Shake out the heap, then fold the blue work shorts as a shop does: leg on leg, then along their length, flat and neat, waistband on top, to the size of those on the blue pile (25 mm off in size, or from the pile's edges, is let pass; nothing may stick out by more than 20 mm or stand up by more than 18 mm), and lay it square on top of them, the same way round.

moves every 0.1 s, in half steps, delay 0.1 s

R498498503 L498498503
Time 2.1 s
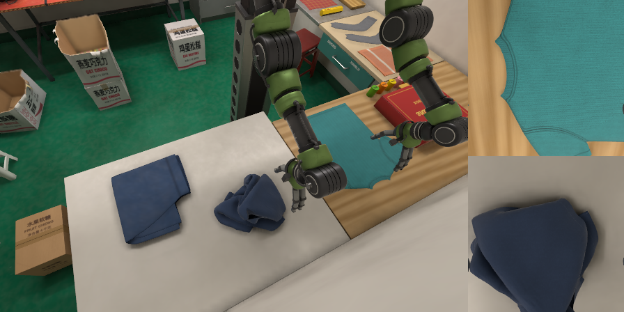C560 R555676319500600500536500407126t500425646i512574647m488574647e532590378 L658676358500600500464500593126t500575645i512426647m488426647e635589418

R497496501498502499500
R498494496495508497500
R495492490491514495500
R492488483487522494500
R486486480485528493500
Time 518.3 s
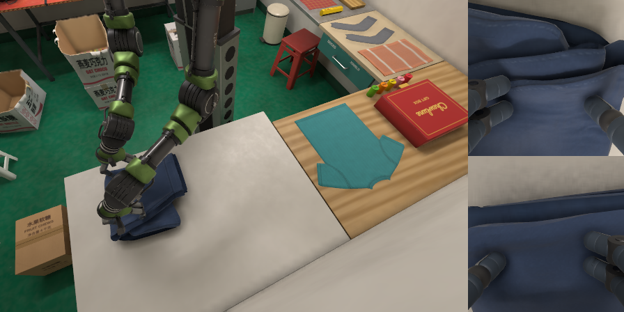C560 R402700343504599490592500540066t500456646i512540647m488539646e408628440 L418698297500600500407500463060t500541646i512462646m488465646e480629376

R501466505t500499500i500499500m500499500 L507466497502500501500t500503500i500495500m500492500
R505460510502500501500t500500499i500501500m500501500 L513470489503500502500i500495500
R508452514504500500500t500497500i500505500m500505500 L521476480508498502500t500504500m500494500
R512446519t500496500i500508500m500508500 L526480476510498503500t500505500i500494500m500494500
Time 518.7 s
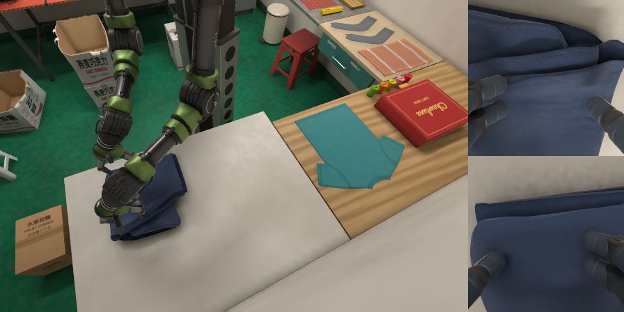C560 R402694344504599490592500540067t500456645i512540647m488539646e408628442 L419693296499600501407500462068t500544646i512458647m488458646e480629376

R512444519504500500500t500497500i500506500m500506500 L530482474511498505500m500495500
R512444519503498502500t500494500i500508500m500508500 L532484475511500505500t500507500i500493500m500493500
R512444519503498502500t500496500i500505500m500505500 L530482474511500505500t500504500i500496500m500495500
R512444519t500492500i500508500m500508500 L529482475510500503500t500508500i500493500m500492500
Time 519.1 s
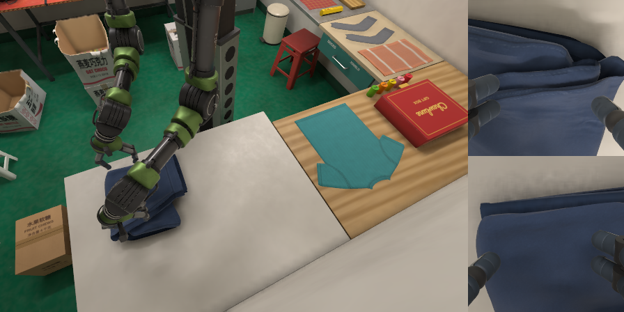C560 R404685347503600493591500540080t500451646i512548647m488548647e408629444 L424691292497600508408500462081t500550646i512452647m488452647e480628371

R511444521503500502500t500496500i500504500m500505500 L529484475510498503500t500504500i500496500m500495500
R511444521503500502500t500492500i500508500m500508500 L529484475510498503500t500508500i500492500m500492500
R511444521504500500500t500496500i500505500m500505500 L532482475511498505500t500504500i500495500m500496500
R511444521504500500500t500492500i500508500m500508500 L532482475511498505500t500508500i500492500m500492500
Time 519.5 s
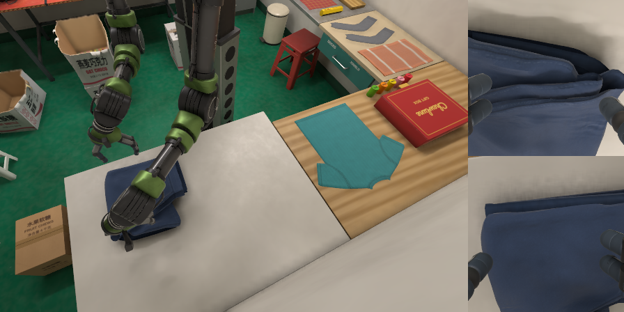C560 R406676350502600494591501541095t500443646i512555647m488555647e408629445 L429688287494599513408500461095t500557646i512445647m488444647e481626366

R511442521504500500500t500495500m500505500 L530482474511498505500t500505500i500495500m500495500
R514442520503498502500t500492500i500508500m500508500 L530482474510500503500t500508500i500492500m500492500
R514442520503498502500t500495500m500505500 L529482475510500503500t500505500i500495500m500495500
R511444521503500502500t500492500i500508500m500508500 L530482474510498503500t500508500i500492500m500492500
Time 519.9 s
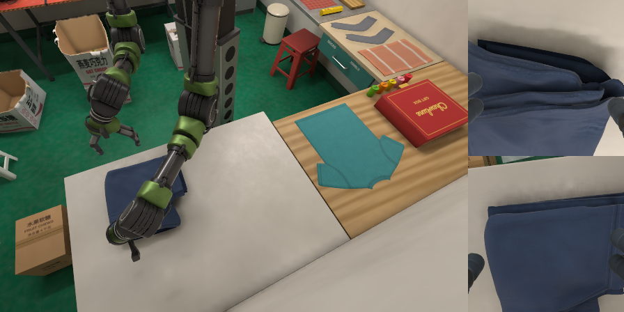C560 R408666353501600496591500541110t500436646i512563647m488563647e409629445 L434685283491598520408500460110t500564646i512437647m488437647e481624361

R509446520504500500500t500495500m500505500 L529482475511498505500t500505500m500495500
R509448520504500500500t500493500i500506500m500507500 L528484477510498503500t500507500i500493500m500493500
R510452518t500495500i500504500m500505500 L524484480509500505500i500495500
R508460514503500502500t500496500i500504500m500504500 L521488485t500504500i500496500m500496500
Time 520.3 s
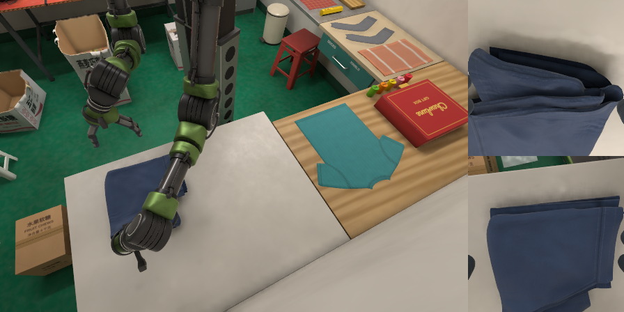C560 R410657356501600499591500541126t500428646i512571647m488571647e409629444 L439683278489596525409500459126t500572646i512429647m488429647e482622355

R505472510 L516490489503500502500
R502482508
R501492505
hold
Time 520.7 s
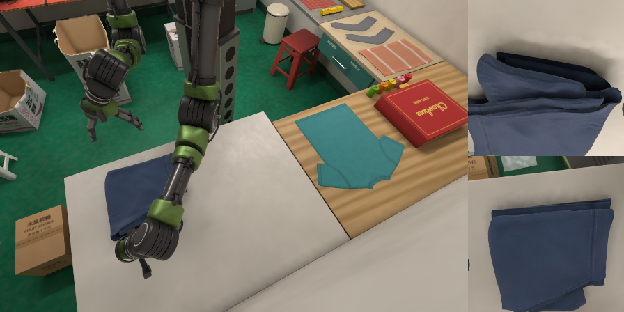C560 R411653357500600500591500541126t500425646i512575647m488574647e410629443 L442681276487595528409500459126t500575646i512426647m488426647e483621353

hold
L495500504497500501500t500499500i500501500m500501500
L489504507495500501500t500494502i500505502m500505502
L480510514489500503500t500497500i500503500m500503500
L473516517485500505500t500496500i500504500m500504500
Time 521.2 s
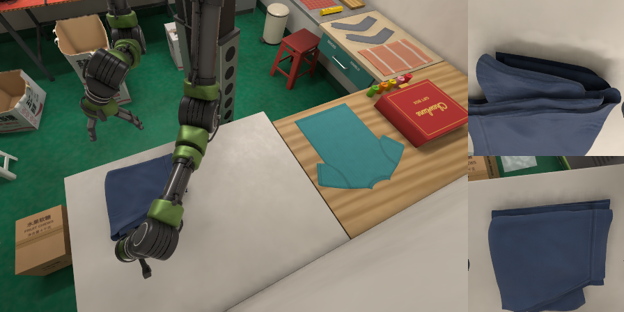C560 R411653357500600500591500541126t500425646i512574647m488574647e410629443 L441682277487596526409499459126t500572647i512428647m488428647e482622354

L467520520481500505500t500498499
L464522520480502506500t500494499i500506499m500506499
L460522523478502505500t500495500i500501500m500501500
L460524523477502507500t500489503i500508502m500508502
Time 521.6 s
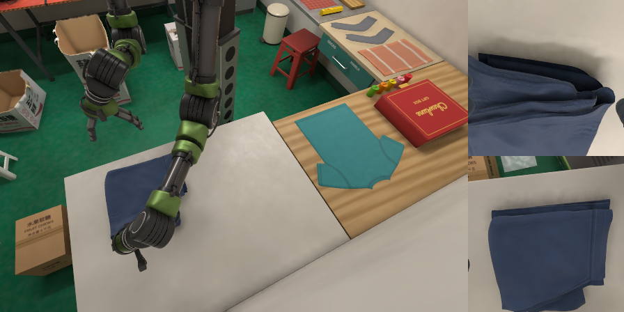C560 R411653357500600500591500541126t500425646i512574647m488574647e410629443 L435686279484597516409492460116t500567646i512434647m488434647e482625361

L459524522477500507500t500496500i500505500m500505500
L463524522478500505500t500492499i500510499m500510499
L473526517481500505500i500507499m500508499
L486526512485500502500t500496500i500502500m500502500
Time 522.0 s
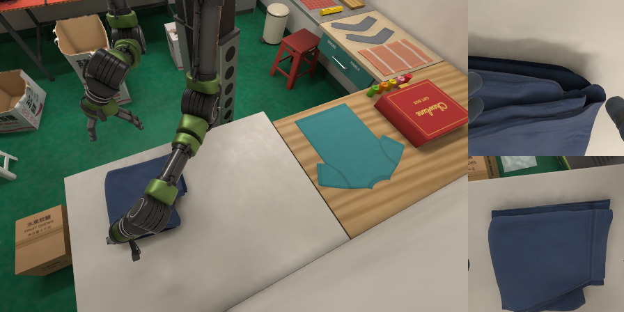C560 R411653357500600500591500541126t500425646i512574647m488574647e410629443 L428690282481598504409484462099t500559646i512442647m488442647e483627369

L495528509487498502500t500482500i500513501m500513501
L498528508488498500500t500499500i500501500m500501500
L498528508490498501500t500493500i500506500m500507500
L499528506490498501500t500507499i500497499m500497499
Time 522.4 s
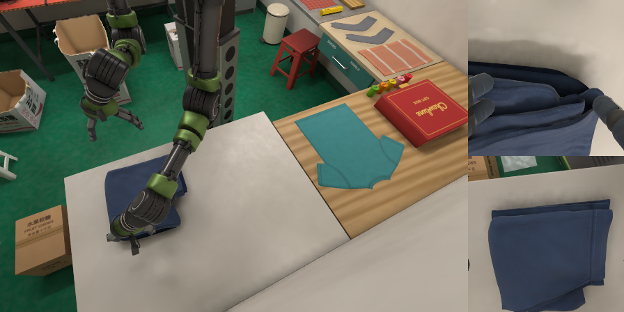C560 R411653357500600500591500541126t500425646i512574647m488574647e410629443 L427695283481598496409481463083t500549646i512449648m488449648e483628372

L497522505t500504499
L498518503496500500500i500498499
L498514503
L499512502
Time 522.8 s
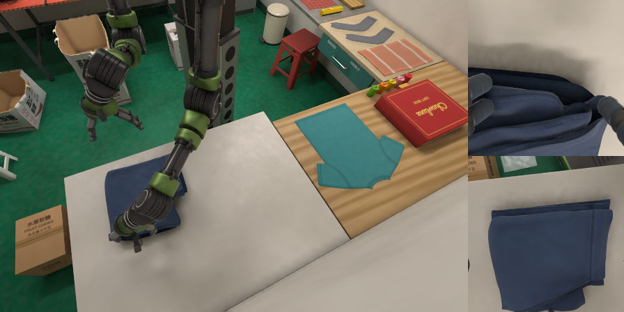C560 R411653357500600500591500541126t500425646i512574647m488574647e410629443 L427699283481598492409479463089t500554645i512447647m488447647e483628373

L501510503
L501508503
L501506503
L499504502
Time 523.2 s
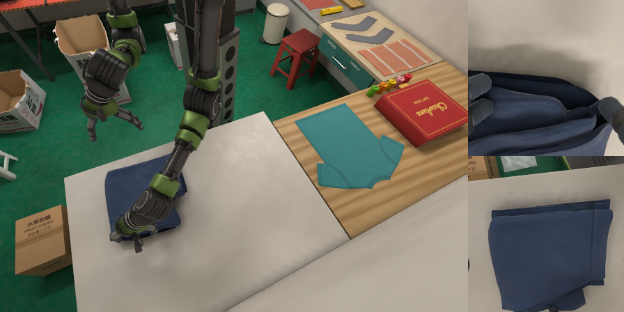C560 R411653357500600500591500541126t500425646i512574647m488574647e410629443 L427701283481598492409479463090t500554645i512447647m488447647e483628372

L499502502
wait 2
L499500502
L497500501
L495500501
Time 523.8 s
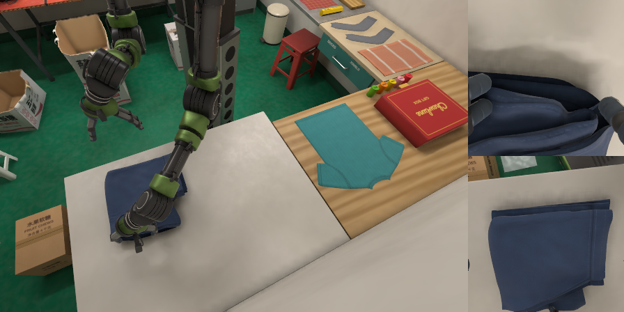C560 R411653357500600500591500541126t500425646i512574647m488574647e410629443 L427702283481598492409479463090t500554645i512447647m488447647e483628372

L493500500
L491500499m500501500
L489500498m500502500
L488500500m500503500
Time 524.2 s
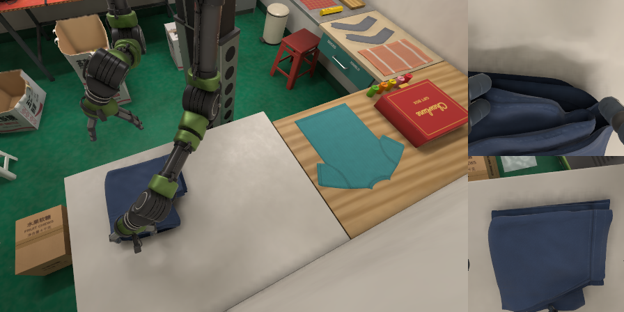C560 R411653357500600500591500541126t500425646i512574647m488574647e410629443 L426702283481598493409480463091t500554645i512447647m488445646e482628371

L488500500
L488500500m500503500
L488500500m500503501
L490500501m500504501
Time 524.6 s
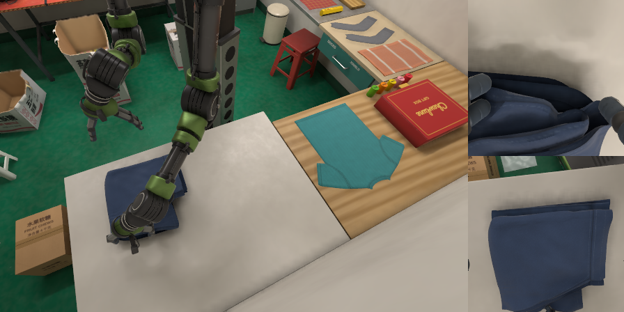C560 R411653357500600500591500541126t500425646i512574647m488574647e410629443 L424702282481598493409480464090t500554645i512447647m488446646e482628370

L491500499
L491500499
Lm500505501
L495500501
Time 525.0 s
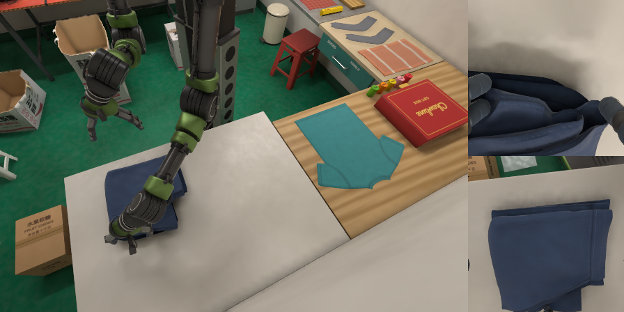C560 R411653357500600500591500541126t500425646i512574647m488574647e410629443 L422702282481598493409480463091t500554645i512447647m488445646e481627369

hold
Lm500505501
Lm500506501
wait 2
L496500502
L495500501
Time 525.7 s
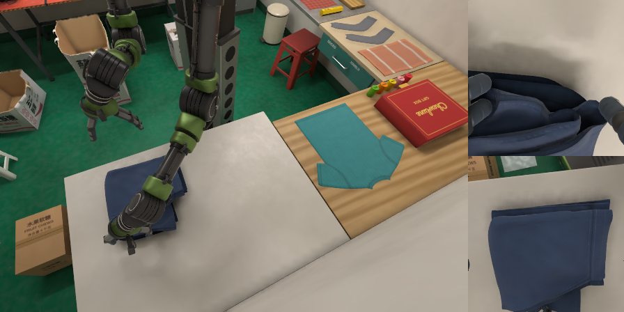C560 R411653357500600500591500541126t500425646i512574647m488574647e410629443 L422702282481598493409480463090t500554645i512447647m488447647e481627369

L493500500
L493500500
L493500500
L495498501
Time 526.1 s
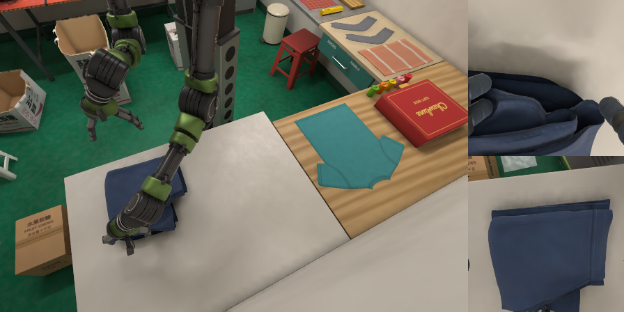C560 R411653357500600500591500541126t500425646i512574647m488574647e410629443 L421702282481598493409480463090t500554645i512447647m488447647e480627369

L496494500
L497488501
L500480500
L502474501t500499500i500501500
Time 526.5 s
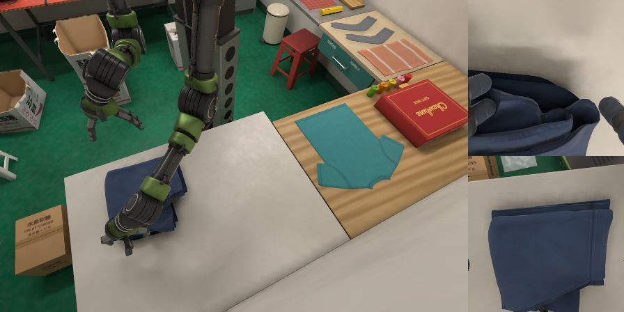C560 R411653357500600500591500541126t500425646i512574647m488574647e410629443 L420700281481598493409479464088t500554645i512447647m488450647e480627369

L503470499500500500500m500498499
L503470499504500498500t500497500i500503500m500500499
L504472498507500497500t500495500i500503500m500502499
L505476499510500495500t500497500i500503500m500502500
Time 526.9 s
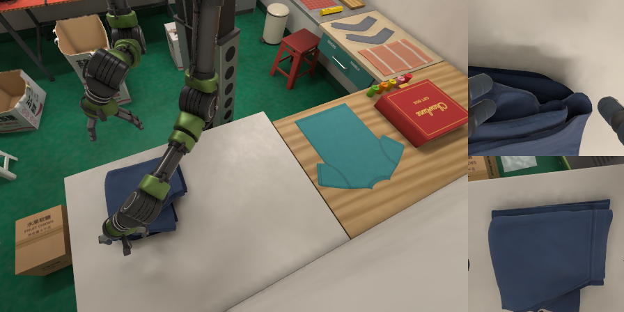C560 R411653357500600500591500541126t500425646i512574647m488574647e410629443 L421696281482598494409481463084t500552645i512449647m488451646e480627369

L507480497513500494500t500495500i500504500m500504500
L507482497513502494500t500489500i500509500m500509500
L507482497513502494500t500498500i500502500m500502500
L505482499513502494500t500492500i500507500m500507500
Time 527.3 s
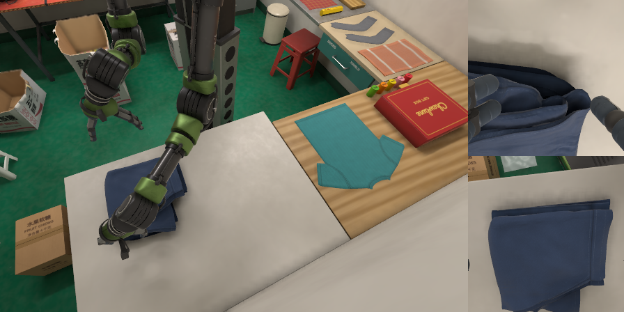C560 R411653357500600500591500541126t500425646i512574647m488574647e410629443 L422693280485599501408486463070t500543645i512455647m488457646e479626365

L504484500512502496500t500502500i500501500m500499500
L505484499512502496500t500499500m500501500
L504488500509500496500t500502500m500499500
L503490499507500497500
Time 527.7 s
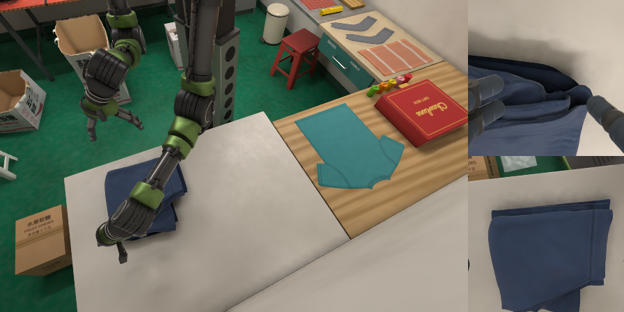C560 R411653357500600500591500541126t500425646i512574647m488574647e410629443 L423691280487599508408491463069t500543645i512457647m488458646e478624361

L502492501504500498500
hold
hold
hold
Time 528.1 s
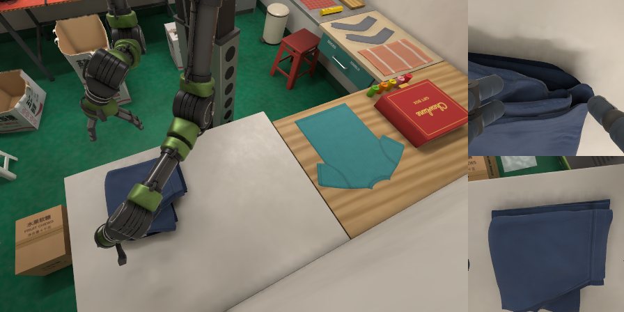C560 R411653357500600500591500541126t500425646i512574647m488574647e410629443 L423690280488599510408493463069t500544645i512457647m488458646e478624360

L504502505497500501500t500501500m500499500
L512506507493500503500t500502500i500498500m500497500
L522512511491498504500
L528514515487498506500t500503500i500497500m500497500
L533518518484498507500
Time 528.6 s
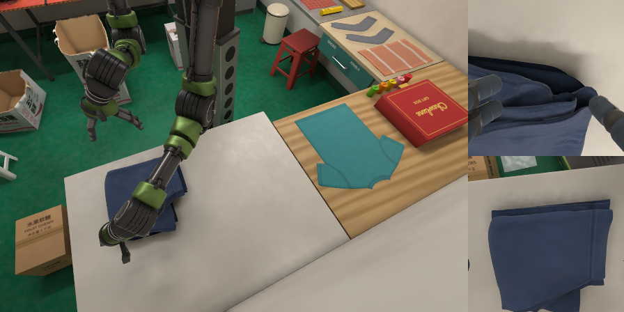C560 R411653357500600500591500541126t500425646i512574647m488574647e410629443 L426692281486599506408490462073t500546646i512455647m488455646e480626365

L538520518481498507500t500503500i500497500m500497500
L542524519481498507500
L541524518481498507500t500502500
L528522515487498506500
